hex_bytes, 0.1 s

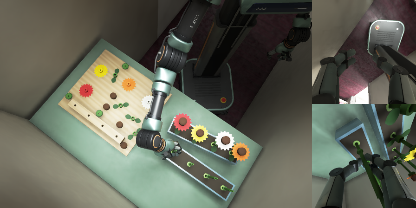R 90 1028 46, 48 86 -16, 77 -32 56, 0, tips 0 -11 145, 12 9 147, -12 4 145. L 689 1180 589, 3 100 0, -100 3 -3, 39, tips 0 29 145, 12 -28 147, -12 -28 147. Base. Camera 1168, 1 97 25, 100 -1 0

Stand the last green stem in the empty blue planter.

800800800800800800FB58007F280080081C8028008137FA800800800800800800AF7800800800800800800800800800800800800
